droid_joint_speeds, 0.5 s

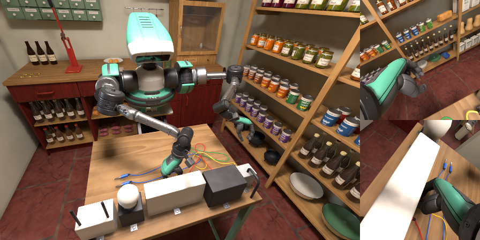R joints 109 2 -110 61 -84 91 -27, 587 12 44, 12 33 -94, -7 -94 -34, 6, tips 15 37 124, 25 59 125, 9 57 125, -10 43 56, -22 41 51. L joints 128 74 -124 123 -132 103 -44, 481 409 108, 31 16 -94, -6 -98 -19, 23, tips 15 -27 125, 24 -66 126, 6 -66 125, -10 -40 66, -21 -39 59. Torso joints 207. Base. Camera 980 -132 658, -77 28 -58, 30 95 5

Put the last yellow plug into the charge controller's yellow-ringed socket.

[0.01, 0.03, 0.00, 0.08, 0.00, -0.01, 0.05, 1.00, -0.001, -0.004, 0.005, 0.001, 0.003, 0.002, 0.001, 0.003, 0.002, -0.002, 0.003, -0.003, 0.000, 0.000, 0.000, 0.00, 0.01, 0.00, 0.01, 0.00, 0.00, 0.00, 0.76, 0.000, 0.000, 0.000, 0.000, 0.000, 0.000, 0.000, 0.000, 0.000, 0.000, 0.000, 0.000, 0.000, 0.000, 0.000, 0.000, 0.001, 0.000, 0.001]
